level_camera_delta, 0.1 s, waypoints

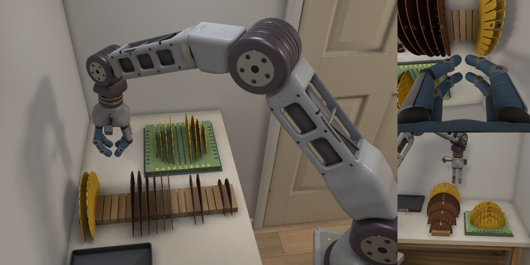R -229 680 757, -10 100 -1, -99 -10 -11, 5, tips 19 -11 146, 18 10 146, -18 10 146, -18 -10 146. Base. Camera 854, 0 64 77, 100 0 0

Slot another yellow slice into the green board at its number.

R470500459499500503499t500500500i500500500m500500500r500501500 B500500500
